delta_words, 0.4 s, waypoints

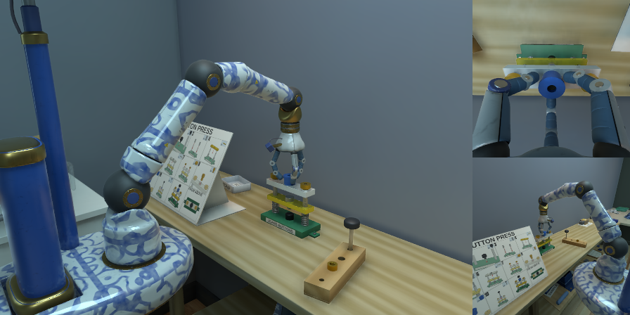R 159 440 1235, 0 100 -1, -17 1 99, 45, tips 0 -31 146, 27 15 147, -26 15 147. Base. Camera 612, -1 29 96, 100 3 0

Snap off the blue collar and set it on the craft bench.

R down 4 tipaway 0 close 15t500507500i493496500m506496500 B500500500
